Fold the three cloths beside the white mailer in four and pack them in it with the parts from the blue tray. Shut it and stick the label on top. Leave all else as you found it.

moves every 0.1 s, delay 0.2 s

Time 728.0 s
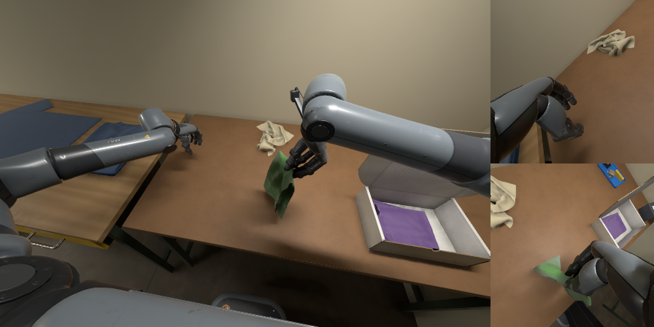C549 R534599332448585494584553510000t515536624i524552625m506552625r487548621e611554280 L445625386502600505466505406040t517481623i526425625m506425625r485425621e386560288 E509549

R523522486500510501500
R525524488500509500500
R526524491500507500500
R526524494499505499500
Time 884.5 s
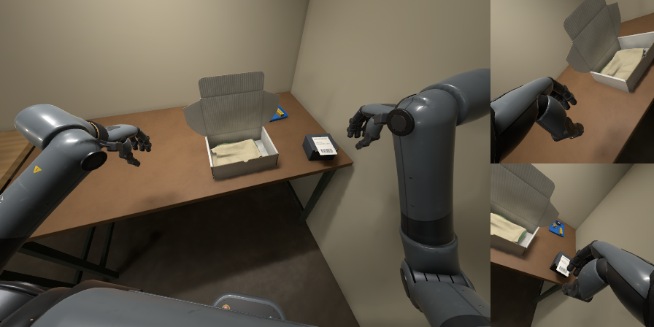C549 R574580345500600509499491600025t517526623i525567624m506567624r486567621e592604265 L418595344501600509493509401040t517481624i526425625m506425625r485425621e381586240 E509549

R491500505 L491500494500498501500
R493500504501498500500 L493500495
R494500503 L495500496500499500500
R496500501500499500500 L497500497500499500500
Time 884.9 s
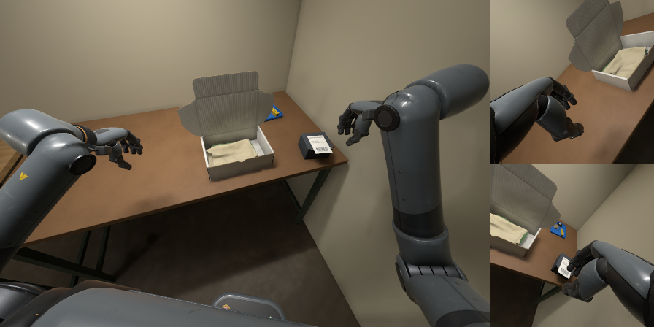C549 R569580348500600509495491600025t517526623i525567624m506567624r486567621e591603267 L413595341500600509496509400040t517481624i526425625m506425625r485425621e382587235 E509549

L499500499
hold
hold
B500500499
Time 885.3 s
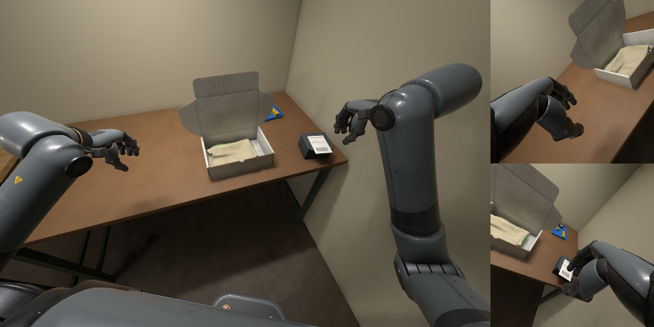C549 R568580348500600509494491599025t517526623i525567624m506567624r486567621e590603268 L412595340500600509497509400040t517481624i526425625m506425625r485425621e382588234 E509549

B501500491
B501500475
R501500500 B502500456
R503500500 L503499501 B503500442
B504500436
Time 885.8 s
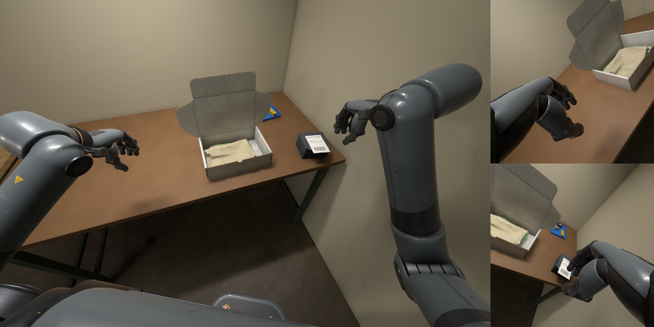C549 R568580348500600509494491599025t517526623i525567624m506567624r486567621e592603266 L412595340500600509497509400040t517481624i526425625m506425625r485425621e384588237 E509549

R502501500 B504500436
L500500500 B503500443
B503500455
B502500472
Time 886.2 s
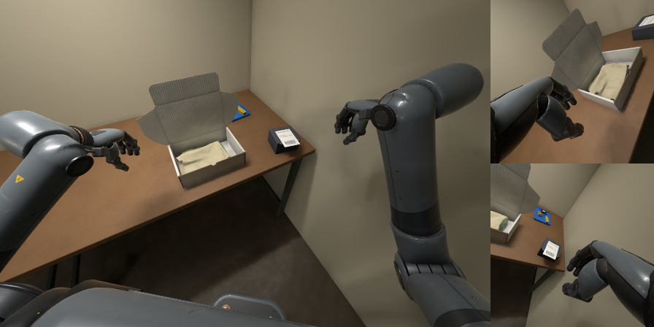C549 R568580348500600509494491599025t517526623i525567624m506567624r486567621e590603267 L413595340500600509497509400040t517481624i526425625m506425625r485425621e382587235 E509549

R498499500 L498500499 B503500490
B512500500
B527500503
R499502504 B541500501
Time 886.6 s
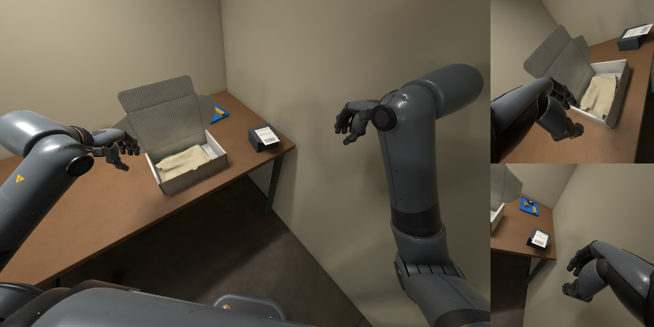C549 R568580348499600509494491599025t517526623i525567624m506567624r486567621e590603269 L412594340500600509497509400040t517481624i526425625m506425625r485425621e382588236 E509549

L501503507 B549500500
B548500500
B540500500
B525500500
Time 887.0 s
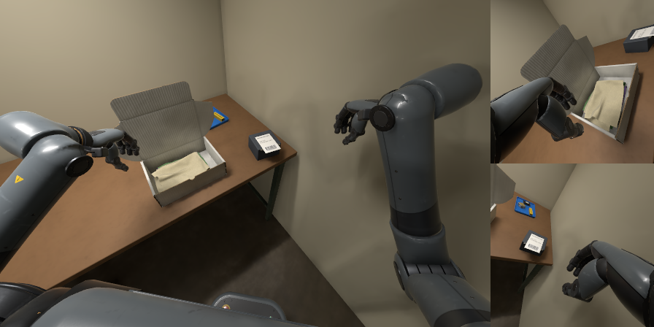C549 R568580348500600509494491599025t517526623i525567624m506567624r486567621e591603269 L412595340500600509497509400040t517481624i526425625m506425625r485425621e383588236 E509549

B509500502
B502500509
L500498495 B503500522
R500500501 L500500500 B505500537
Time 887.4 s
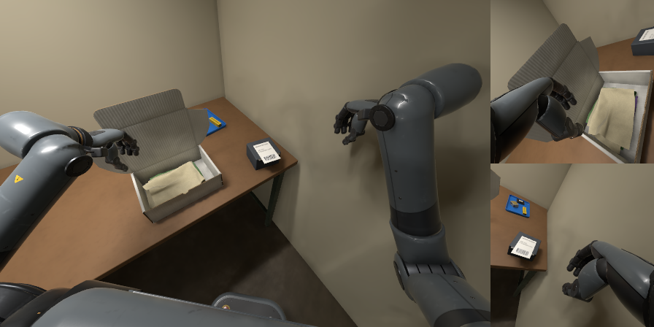C549 R568580348500600509494491599025t517526623i525567624m506567624r486567621e590603268 L412595340500600509497509400040t517481624i526425625m506425625r485425621e382588235 E509549

R499502505 L499502504 B507500549
R498501504 L498502502 B510500558
B511501565
R498499499 L499499498 B511501571
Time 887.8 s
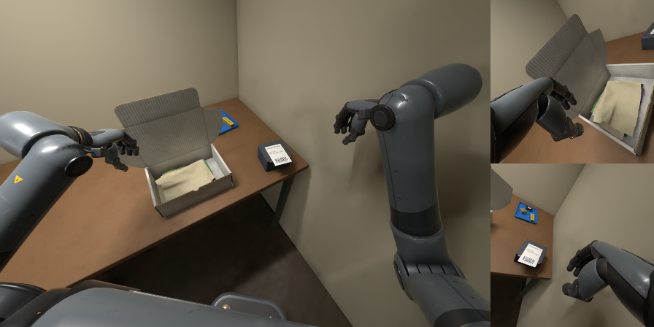C549 R567580348500600509494491599025t517526623i525567624m506567624r486567621e590603267 L412595340500600509497509400040t517481624i526425625m506425625r485425621e382588234 E509549

B512501575
B513501577
B513501576
B512501573
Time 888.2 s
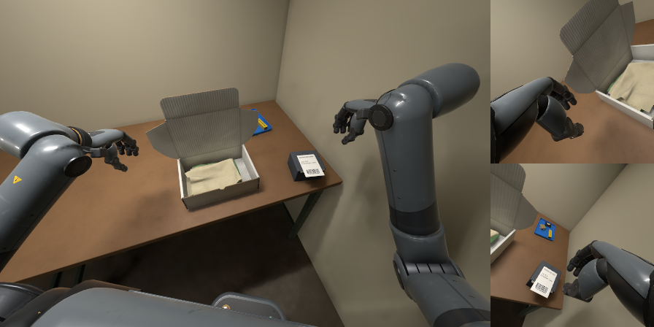C549 R567580349500600509494491599025t517526623i525567624m506567624r486567621e589603272 L412594340500600509497509400040t517481624i526425625m506425625r485425621e382588232 E509549

L499500499 B512501569
B511501562
B509501552
L501500500 B507500541
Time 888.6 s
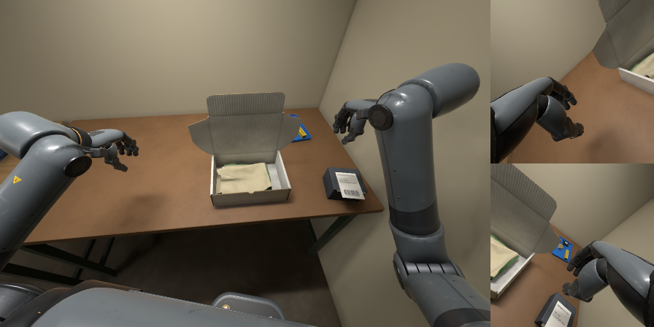C549 R567580349500600509494491599025t517526623i525567624m506567624r486567621e590603268 L412595340500600509497509400040t517481624i526425625m506425625r485425621e383588234 E509549

R502500499 L502499500 B505500529
L502499500 B502500517
R502500498 L502499500
hold
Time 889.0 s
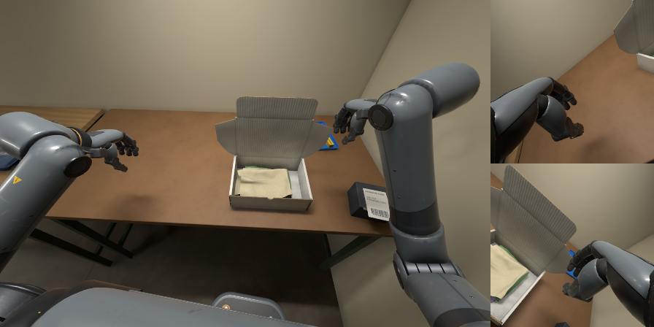C549 R567580348500600509494491599025t517526623i525567624m506567624r486567621e590603268 L412595340500600509497509400040t517481624i526425625m506425625r485425621e383588234 E509549

hold
hold
hold
hold
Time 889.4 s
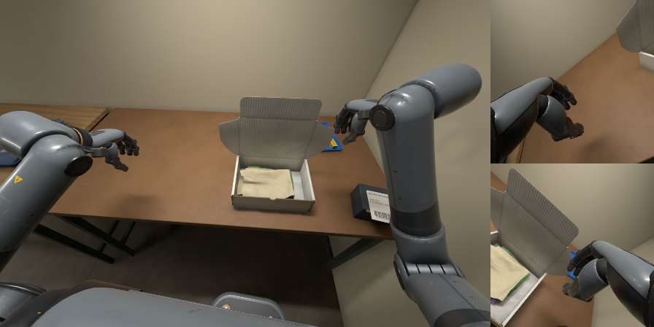C549 R568580348500600509494491599025t517526623i525567624m506567624r486567621e590603268 L412594340500600509497509400040t517481624i526425625m506425625r485425621e382588235 E509549

hold
R508505502500501500500t500498500i500502500m500502500r500503500
R516511504500503500500t500492500i501507500m500508500r499508500
R525518507500504500500t500487500i501513500m500513500r499510500
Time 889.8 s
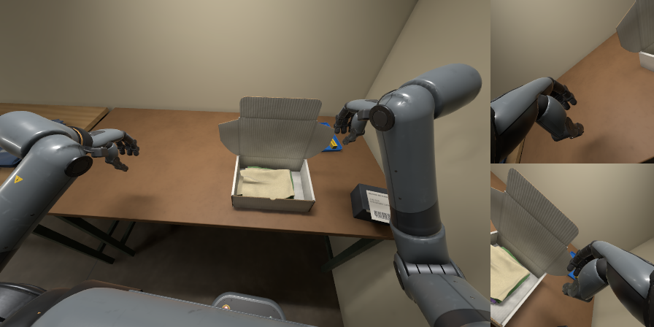C549 R569581349500600509494491599025t517526623i525568624m506567624r486568621e591603267 L412595340500600509497509400040t517481624i526425625m506425625r485425621e383588235 E509549

R532523509500505500500t500485500i501515500m500515500r499511500
R535525510500506500500r499511500
R535525510500506500500
R535525510500505500500
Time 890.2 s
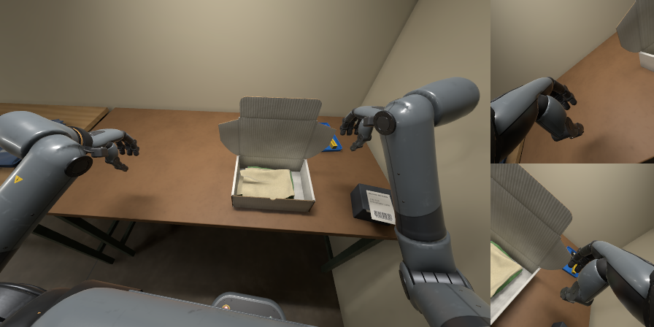C549 R581590352500600508502492600056t517511624i527583624m506583625r484581621e593606261 L412595340500600509497509400040t517481624i526425625m506425625r485425621e382588234 E509549

R535526510501506500500
R535525509501506500500
R534525509500506500500
R528520507500505499500
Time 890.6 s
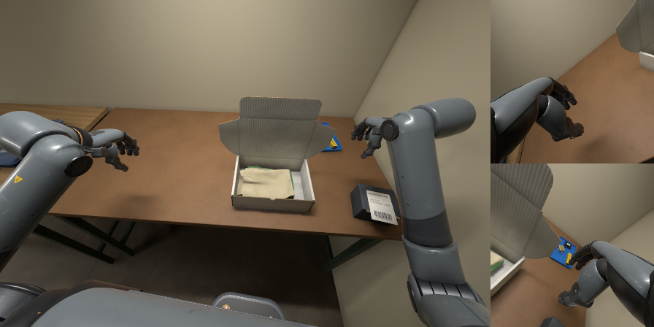C549 R595599356500600509509491599059t517509623i527585624m506585624r484585621e594607256 L412595340500600509497509400040t517481624i526425625m506425625r485425621e383588234 E509549

R520514505500503499500
R510507503
hold
hold
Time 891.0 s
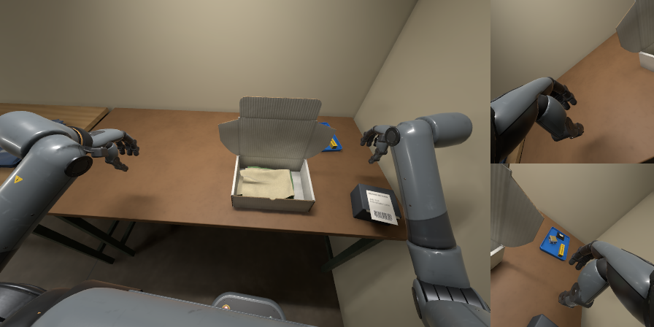C549 R605607359501600508515492599059t517509623i527585624m506585624r484585621e595607255 L412595340500600509497509400040t517481624i526425625m506425625r485425621e382588234 E509549

hold
B501500500
B508500500
B521500500
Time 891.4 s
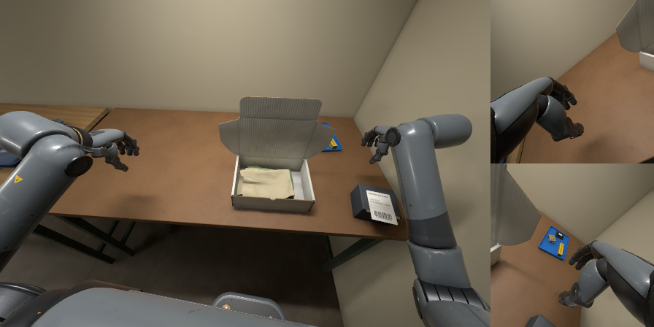C549 R605607359501600508515492599059t517509623i527585624m506585624r484585621e595607255 L412595340500600509497509400040t517481624i526425625m506425625r485425621e383588235 E509549

B535500500
B547500500
B556500499
B559500499
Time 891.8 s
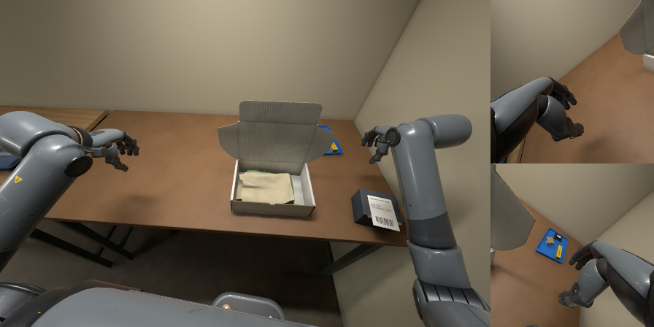C548 R605607360502600509515491599059t517509623i527585624m506585624r484585621e595607256 L412594340500600509497509400040t517481624i526425625m506425625r485425621e383588235 E509549

B558500500
B552500500
B543500500
B529500500
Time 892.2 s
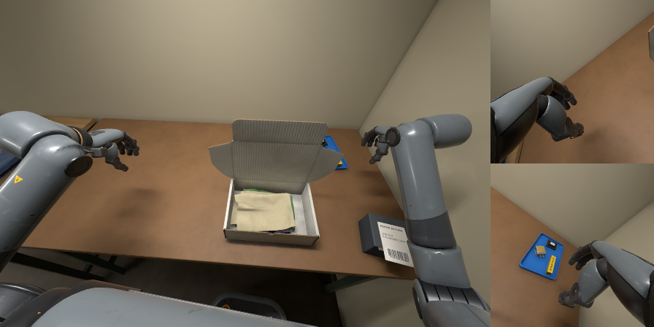C549 R605607359501600508515492599059t517509623i527585624m506585624r484585621e596607257 L412595340500600509497509400040t517481624i526425625m506425625r485425621e383588236 E509549

B515500500
hold
hold
hold
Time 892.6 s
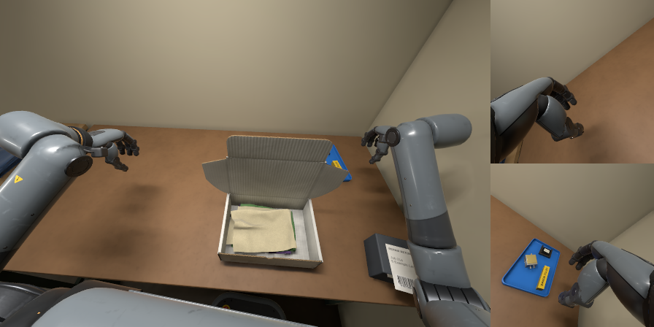C549 R605607359501600508515492599059t517509623i527585624m506585624r484585621e595607254 L412595340500600509497509400040t517481624i526425625m506425625r485425621e382587234 E509549

hold
hold
hold
hold
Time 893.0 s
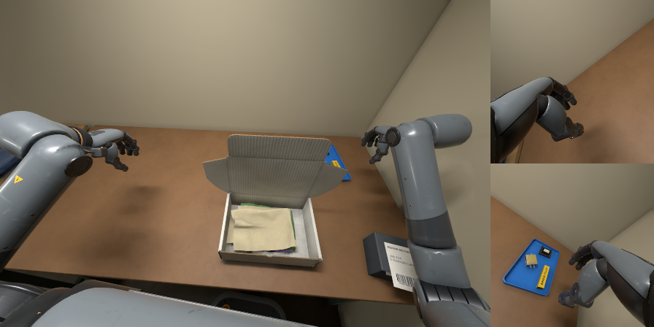C549 R605607359502600508515492599059t517509623i527585624m506585624r484585621e595607255 L412595340500600509497509400040t517481624i526425625m506425625r485425621e383588234 E509549

hold
Rt500498500i500502501m500498500
Rt500493501i501508502m500485494r501490498
Rt500486500i501511501m500466476r502472487
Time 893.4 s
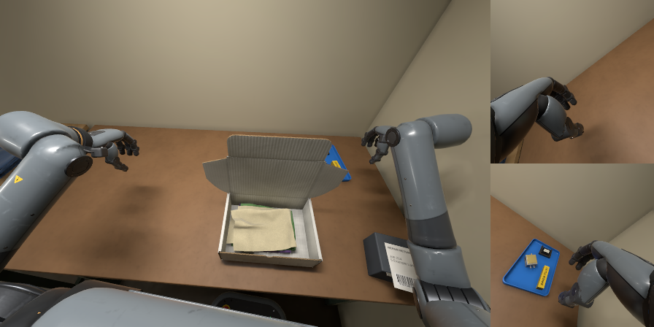C549 R605607359502600508515491599059t517509623i527585624m506585624r484585621e595607255 L412594340500600509497509400040t517481624i526425625m506425625r485425621e383588235 E509549

Rt500483499i501515499m500464459r503458464
Rt500486498i501512498m500479462r502469455
Rm500493479r500486462
Rm500499491
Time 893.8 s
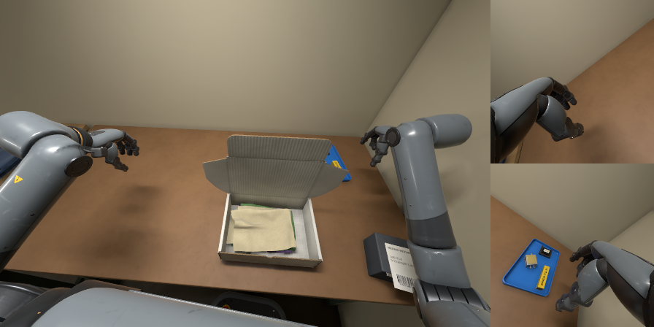C549 R605607359502600508515492599067t516490623i529603625m506545585r487543586e595607255 L412595340500600509497509400040t517481624i526425625m506425625r485425621e383588234 E509549

Rm500499495
Rr500500498
Re509495496
Re521488490
